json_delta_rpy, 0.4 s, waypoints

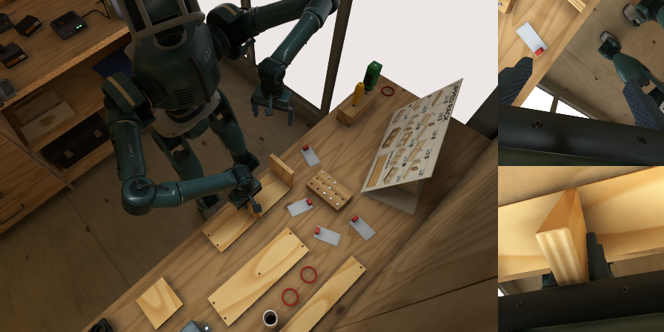R 433 -106 62, 0 0 -100, -1 -100 0, 15. L 342 120 269, 1 0 -100, -90 -43 0, 110. Base. Camera 823 -349 1147, -40 28 -87, 68 72 -8

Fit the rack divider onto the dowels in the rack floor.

{"right": {"grip": 0.31}, "left": {"position": {"x": 0.5, "y": -0.1, "z": -0.2}}, "base": {"forward": -0.1, "left": 0.0, "turn_left": 0.0}}
